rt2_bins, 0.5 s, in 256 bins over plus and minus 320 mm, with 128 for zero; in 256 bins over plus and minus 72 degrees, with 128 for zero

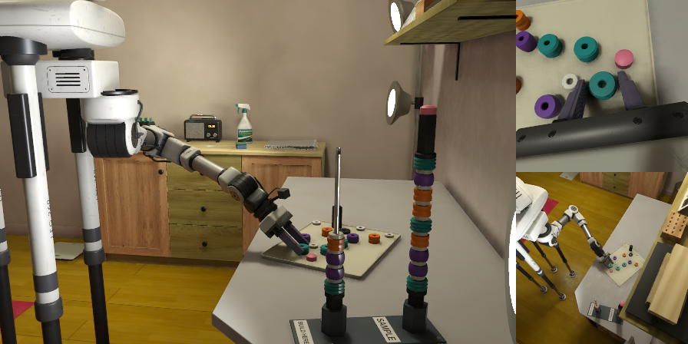R 704 78 26, 69 -26 -67, -35 -94 0, 46. Base. Camera 583 -1172 499, 0 98 -21, 100 -1 -1

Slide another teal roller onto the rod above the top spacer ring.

0 128 128 128 128 128 128 255 128 128 128
